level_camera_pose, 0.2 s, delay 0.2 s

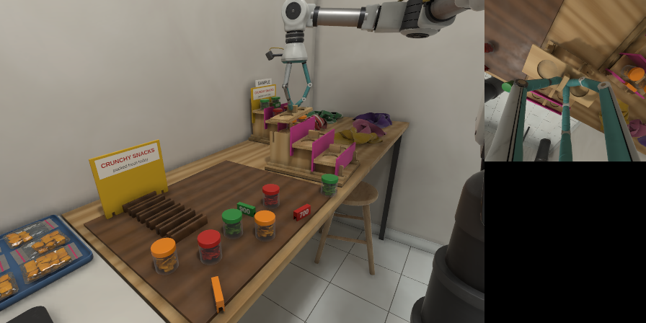R 171 156 912, -1 100 -2, 61 2 80, 6, tips 0 -14 199, 4 5 196, -5 5 196. Base. Camera 370, -2 36 93, 100 6 0
R543539478499600498561502580006t500500500i500500500m500500500 B500500500

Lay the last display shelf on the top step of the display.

R543541477496600496560506580000t500515495i490490495m510490495
